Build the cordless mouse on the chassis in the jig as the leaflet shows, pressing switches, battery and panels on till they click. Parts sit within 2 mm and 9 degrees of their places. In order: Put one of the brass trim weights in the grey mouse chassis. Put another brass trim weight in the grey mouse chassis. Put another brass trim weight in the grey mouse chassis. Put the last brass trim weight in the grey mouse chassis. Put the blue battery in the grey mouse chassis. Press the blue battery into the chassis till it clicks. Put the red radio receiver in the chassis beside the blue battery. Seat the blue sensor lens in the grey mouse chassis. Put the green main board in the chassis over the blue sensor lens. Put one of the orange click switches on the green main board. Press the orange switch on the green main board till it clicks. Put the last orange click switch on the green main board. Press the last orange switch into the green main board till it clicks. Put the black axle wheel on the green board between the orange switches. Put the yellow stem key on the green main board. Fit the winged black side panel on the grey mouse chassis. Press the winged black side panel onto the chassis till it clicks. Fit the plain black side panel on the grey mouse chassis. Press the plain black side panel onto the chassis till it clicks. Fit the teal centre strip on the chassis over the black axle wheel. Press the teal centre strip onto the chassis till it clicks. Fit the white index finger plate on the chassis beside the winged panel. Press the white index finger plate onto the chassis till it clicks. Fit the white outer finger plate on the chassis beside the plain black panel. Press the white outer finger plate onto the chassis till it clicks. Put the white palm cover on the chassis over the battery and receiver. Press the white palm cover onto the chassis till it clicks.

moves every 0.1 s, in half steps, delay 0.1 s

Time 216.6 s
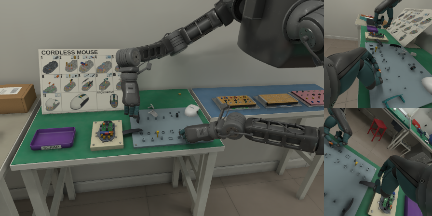C530 R478623452497598519518520404003t517534606i518560608m506544574r490540566e519573541 L534641447485572568597498523001t517466607i519444608m507456567r490459560e644590380

Lt500502500i500498500
Lt500504501i500496500
Lt500502500i499495499m500500502r500500501
Lt500499500m500500504r500501504
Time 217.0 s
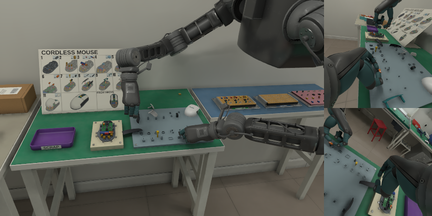C530 R478623452497598519518520404003t517534606i518560608m506544574r490540566e519573541 L534641447485572568597498523004t517468607i519442608m507456567r490459560e644590380

L500496500t500498499m500500506r500501505
L500488500
L500478500r500500503
L498468499m500500502
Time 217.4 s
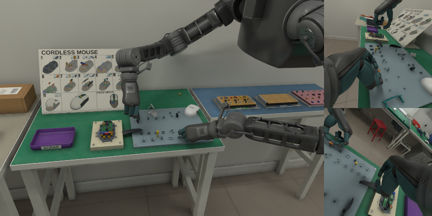C530 R478623452497598519518520404003t517534606i518560608m506544574r490540566e519573541 L534640447485572568597498523005t517468607i518439608m507457572r490460564e645590380

L498468499
hold
hold
L500500500
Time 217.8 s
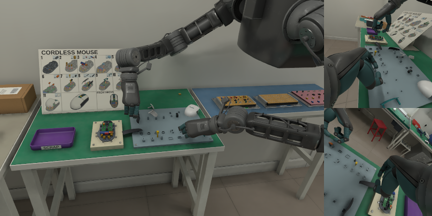C530 R478623452497598519518520404003t517534606i518560608m506544574r490540566e519573541 L534635447485572568597498523005t517467606i518439608m507457574r490460566e645589380

hold
R500500500500498500500t500495500i499505500 L500498500
R504500499499484496500 L500486500
R513498500500470492500t500495500 L497470497
R530496497501454490500 L488444484
R552496495500446487500 L475428465
